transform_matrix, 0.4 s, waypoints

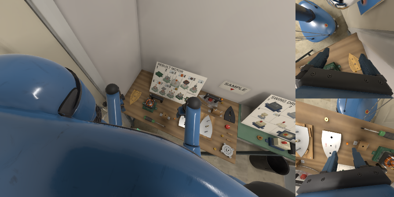R 406 -102 162, 0 1 -100, -41 91 1, 46. L 298 351 157, 1 0 -100, 61 79 0, 94. Base. Camera 88 26 903, 41 19 -89, 42 -91 0
right matrix: -0.911 -0.412 0.000 0.406 -0.412 0.911 0.009 -0.102 -0.004 0.008 -1.000 0.162; gripper: 0.046
left matrix: -0.792 0.611 0.007 0.298 0.611 0.792 -0.003 0.351 -0.007 0.001 -1.000 0.157; gripper: 0.094
base: 0.000 0.000 0.000

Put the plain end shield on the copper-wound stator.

right matrix: -0.999 -0.043 0.005 0.386 -0.043 0.999 -0.001 -0.243 -0.005 -0.001 -1.000 0.151
left matrix: -0.792 0.611 0.006 0.298 0.611 0.792 -0.002 0.351 -0.006 0.002 -1.000 0.157
